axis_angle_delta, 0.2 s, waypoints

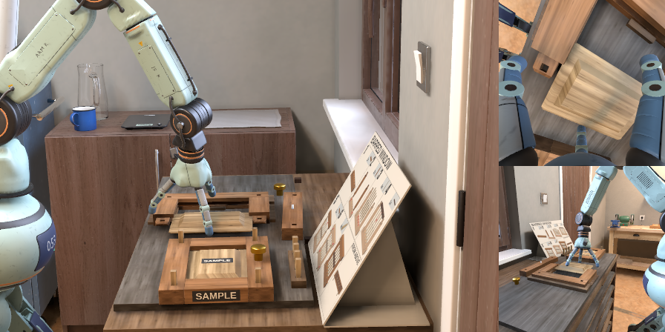R 390 39 59, -6 27 -96, 100 0 -6, 142, tips 0 -91 142, 82 47 141, -83 47 140. Base. Camera 532 -1832 672, 0 97 -26, 100 -1 -2

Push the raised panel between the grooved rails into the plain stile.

position: 0.1 2.7 0.0; rotation: 0.83 0.55 -0.02 0.5; thumb: 0.0 0.1 0.0; index: 0.0 0.0 -0.1; middle: 0.6 0.0 0.3
base: 0.0 0.0 0.0
